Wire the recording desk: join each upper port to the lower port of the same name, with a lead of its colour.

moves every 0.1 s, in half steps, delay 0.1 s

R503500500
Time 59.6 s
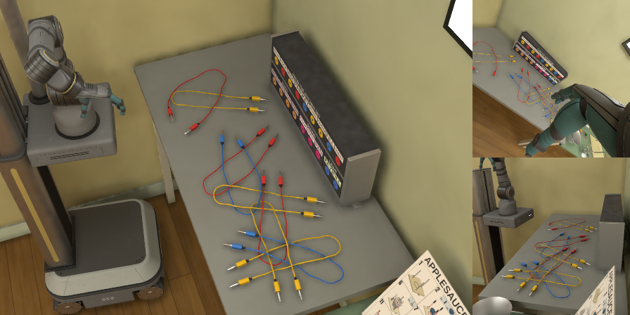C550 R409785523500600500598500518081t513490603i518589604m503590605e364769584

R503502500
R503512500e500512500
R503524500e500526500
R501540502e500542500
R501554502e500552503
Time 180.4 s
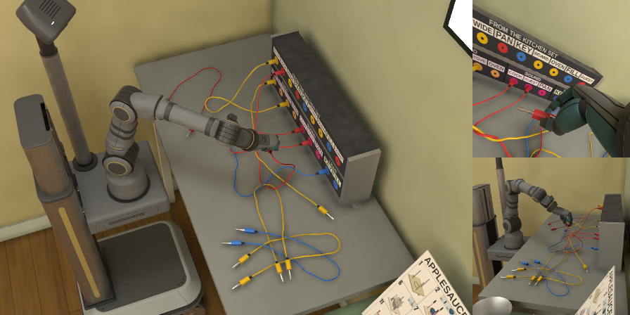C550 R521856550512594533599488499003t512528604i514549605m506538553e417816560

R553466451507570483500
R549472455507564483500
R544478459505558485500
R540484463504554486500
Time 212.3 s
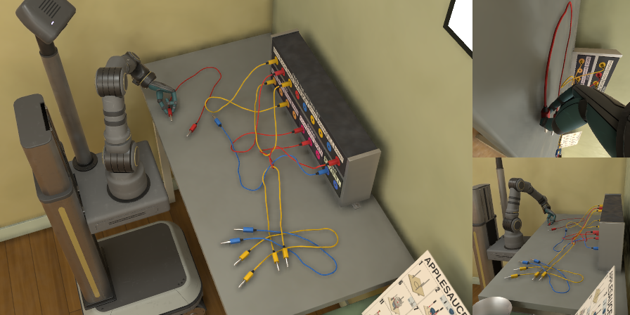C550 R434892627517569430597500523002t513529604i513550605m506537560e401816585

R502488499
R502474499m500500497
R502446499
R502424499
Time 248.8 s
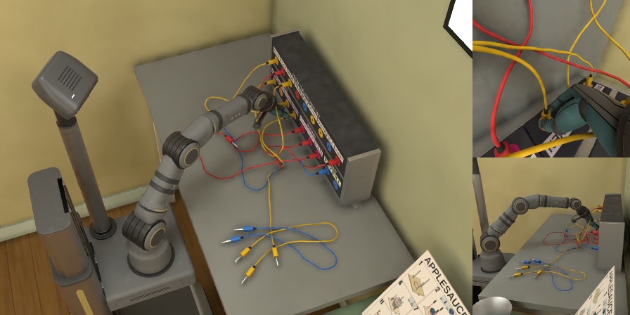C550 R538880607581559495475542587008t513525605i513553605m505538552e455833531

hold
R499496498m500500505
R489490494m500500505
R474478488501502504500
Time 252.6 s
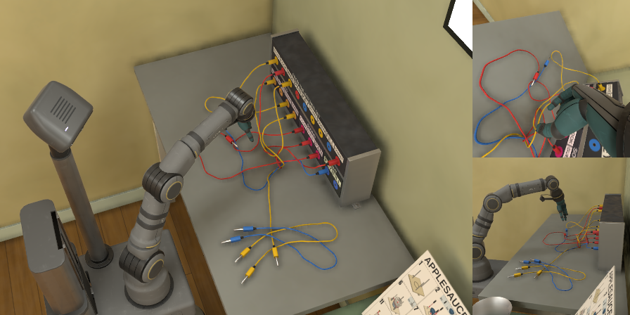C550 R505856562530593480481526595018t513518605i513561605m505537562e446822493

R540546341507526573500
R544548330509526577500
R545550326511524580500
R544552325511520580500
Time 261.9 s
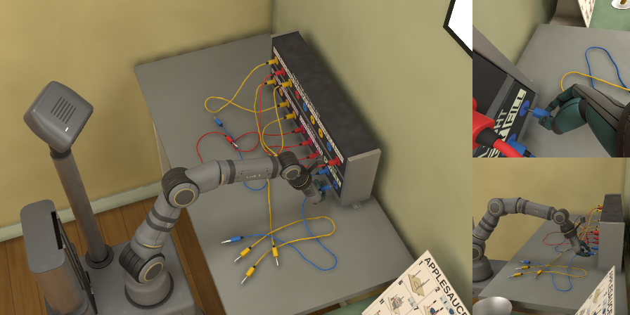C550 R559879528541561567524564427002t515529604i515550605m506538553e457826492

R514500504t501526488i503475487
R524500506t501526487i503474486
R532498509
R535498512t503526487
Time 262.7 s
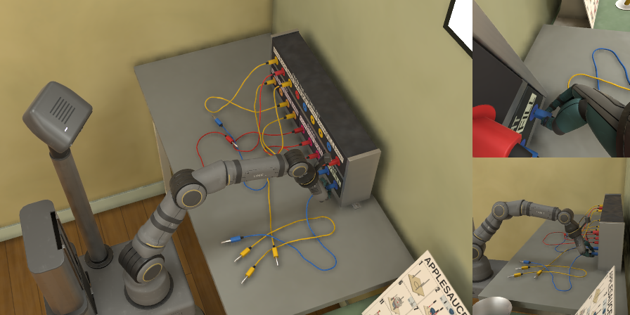C550 R565879530541562567524564427001t512530604i514550605m506538553e463831494

hold
hold
hold
hold
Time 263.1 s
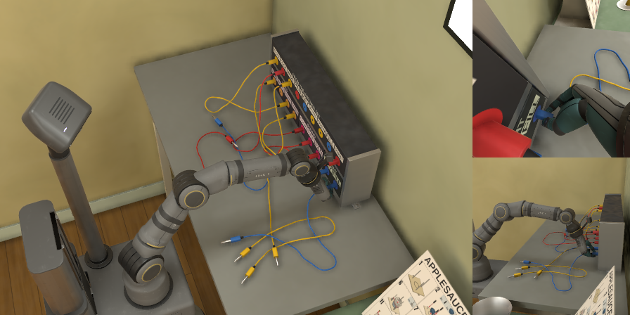C550 R566879531541562567523564427001t509530603i513550605m506538553e464832494

R500502500
R489502496
R486502496
hold
R495500497500500500500
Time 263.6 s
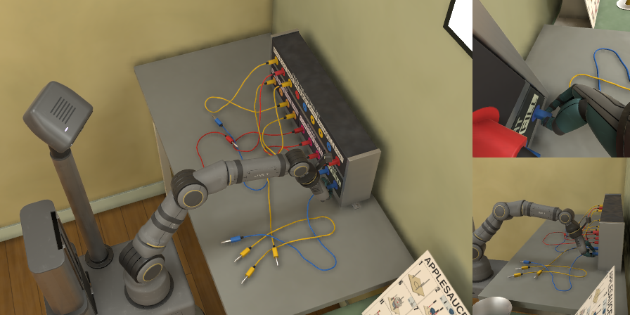C550 R565879530541561567524564427001t512530604i514550605m506538553e463831494

hold
hold
R499498498t502526487
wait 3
Rt501517493i502483493
Rt500503499i500497499
Rt500499500i500501500
Rt500499500i500501500
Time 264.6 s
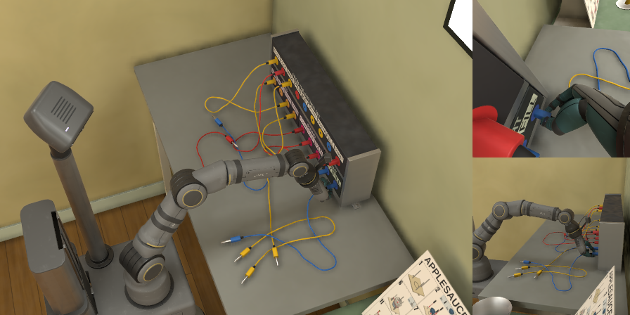C550 R565879530542561567524564427004t512528604i514551605m506538553e462830494

Rt500498500i500501500
Rt500498500i500502500
Rt500491500i500508500m500499503
Rt500491500i499509500m500500505
Ri498506500m500500505
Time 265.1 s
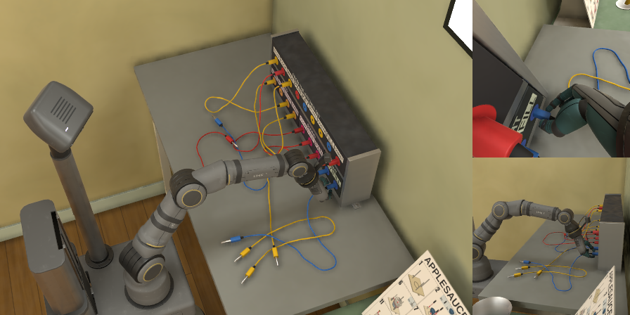C550 R565879530541561567524564427011t512523604i514557605m506537554e462830494

Rm500500505
R496496498m500500504
R483488493m500499504
R463474485495496504500
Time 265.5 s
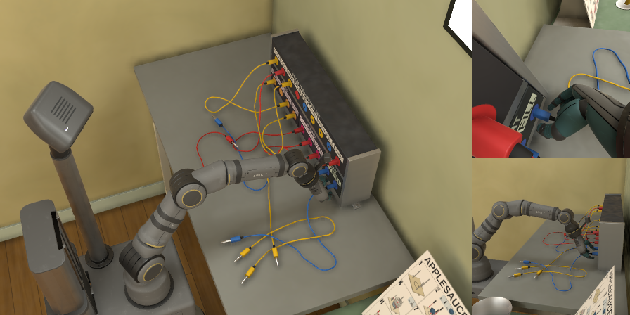C550 R564879530541561567524564427018t512518604i513561605m506537560e462830494

R434450475489492509500
R409428465479484518500
R390410458468476527500
R381402454460472537500
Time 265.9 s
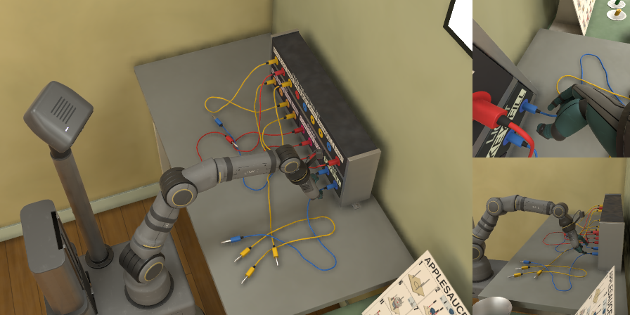C550 R554872527535567565524561424018t512518604i513561605m506536562e456825491

R381402454454470542500
R394412460457472542500
R416432470465478536500
R442452479475484527500
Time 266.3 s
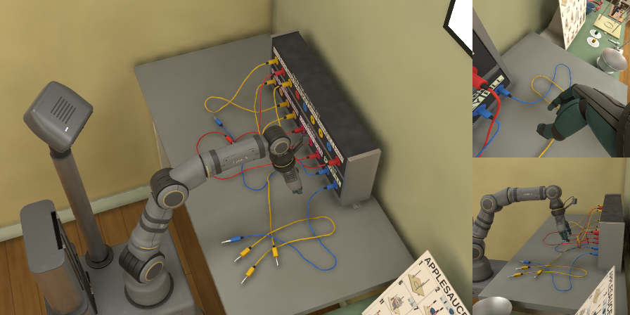C550 R536858520511585552525548416018t512518604i513561605m506536562e451821488

R467474489
hold
hold
hold
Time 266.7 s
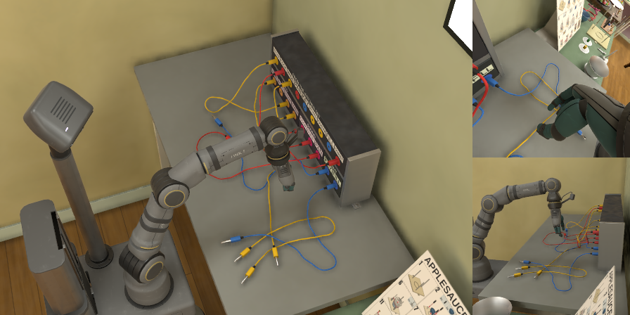C550 R530854518501589545526544414018t512518604i513561605m506536562e451822488

R502498499
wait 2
B501502500
B502511500
B504525500
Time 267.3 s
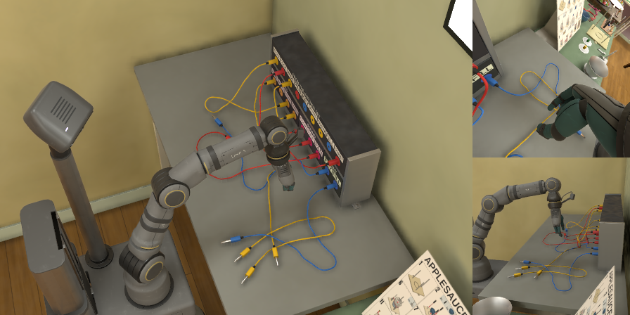C550 R530854518500589545526544414018t512518604i513561605m506536562e452822488

B505541500
B507553500
B508561500
B508565500
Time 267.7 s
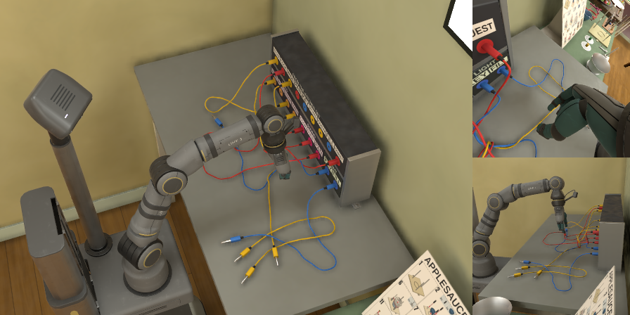C550 R527854532500589546526544414018t512518604i513561605m506536562e449822502

B508564500
B508560500
B507551500
B505539500
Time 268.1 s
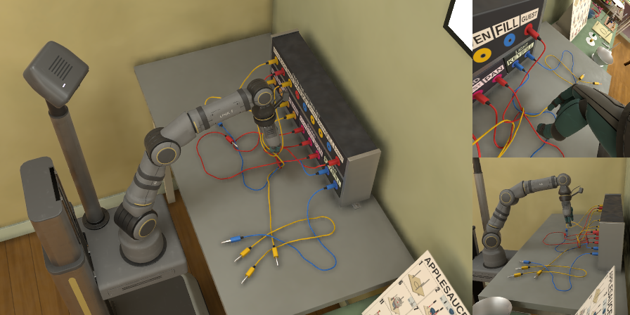C550 R522854557500589545526544414018t512518604i513561605m506536562e443822527

B503523500
hold
hold
hold
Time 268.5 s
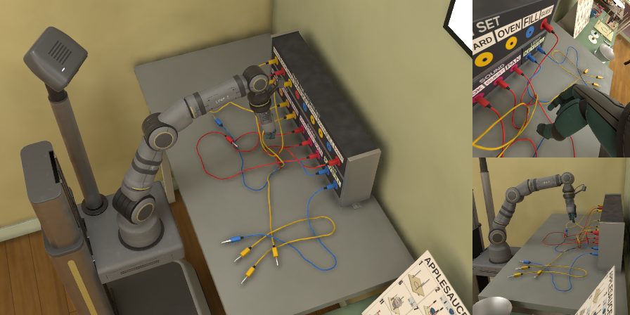C550 R519854568500589545526544414018t512518604i513561605m506536562e441822538

hold
hold
hold
hold
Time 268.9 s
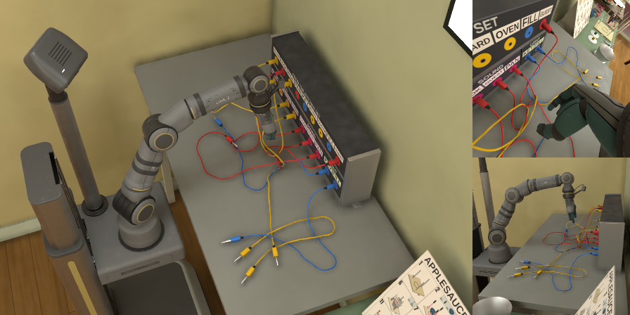C550 R520854567500589545526544414018t512518604i513561605m506536562e441822537

R498502486495498504500
R494508468492496509500
R489516435482492519500
R483526404474488528500
R477532375465484536500
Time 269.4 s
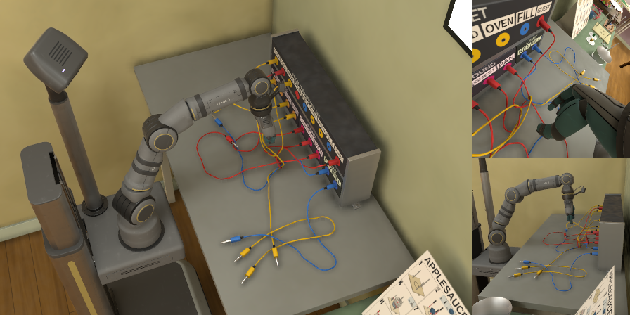C550 R518855562495591541526541412018t512518604i513561605m506536562e441822537

R472538358460484542500
R470542349458484547500
R469544345457486548500
R469544345455488549500
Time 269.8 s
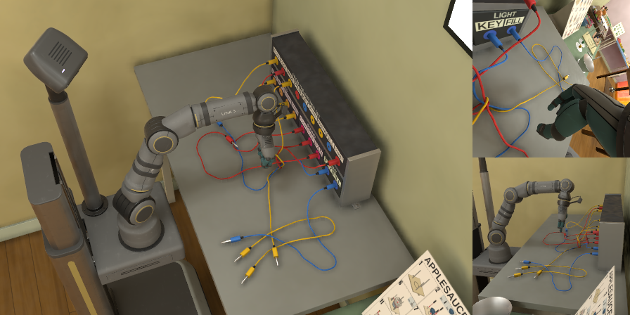C550 R513861540472594521526528408018t512518604i513561605m506536562e442821534

R469544345455490549500
R469546345455492549500
R469550347457494548500
R471550366461496544500
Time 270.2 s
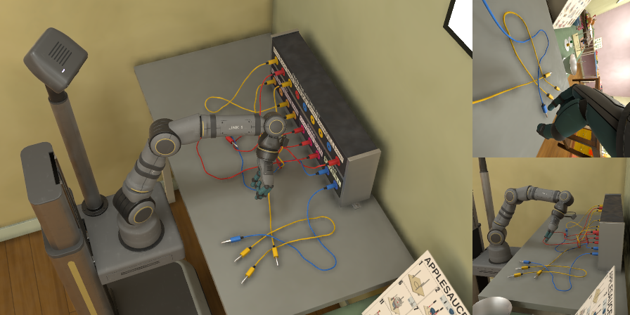C550 R508868516448585498525513404018t512518604i513561605m506536562e445822533

R476550386469498537500
R483548419477500528500
R489544444484500519500
R494536468
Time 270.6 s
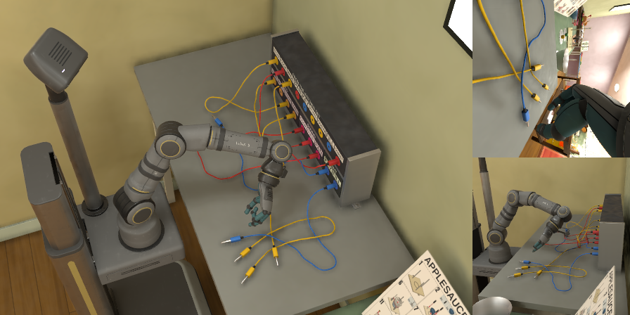C550 R503875499433572485525503403018t512518604i513561605m506536562e449824533

R498526483494500505500
R499516493
R500510497
hold
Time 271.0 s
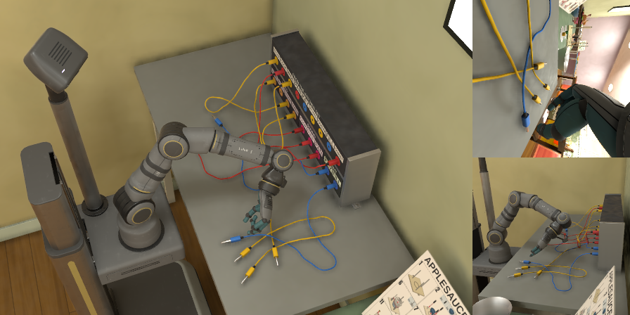C550 R503879496430569482525500403018t512518604i513561605m506536562e451826533

hold
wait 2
R490506498502500499500i500499500
R479514494t501505500i501494499m500500499
R464528489500502497500t500501501i500498500m499500500
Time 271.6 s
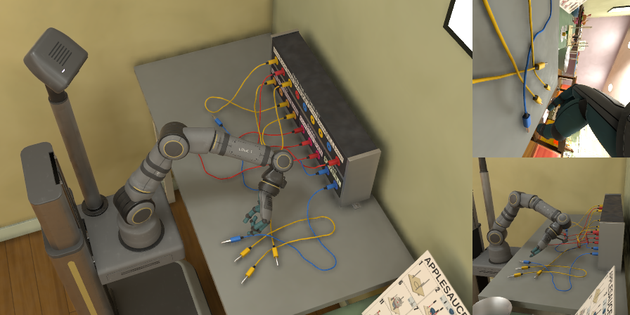C550 R502880496430569482525500403018t512518604i513561605m506536562e451826533

R454542487500502497500t500502500i500497499
R463550487t501507499i501493499m500500499
R475552493t500502500i500498500m500500501
R492544497t500503501i500498501
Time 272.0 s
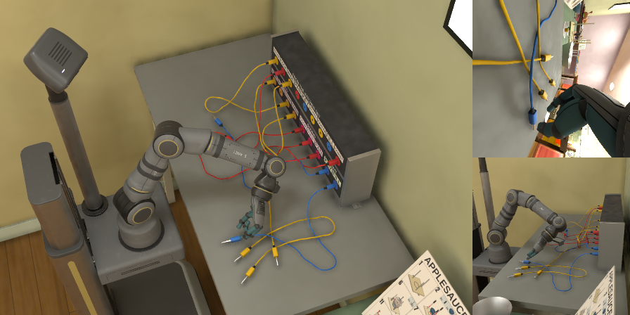C550 R497885494431570483524500403012t513521604i513556605m505536562e447823532

R499532498t499502501i499499501
R500520500t500504500i500497500
Rt500506500i500495500
Rt500506500i500495500
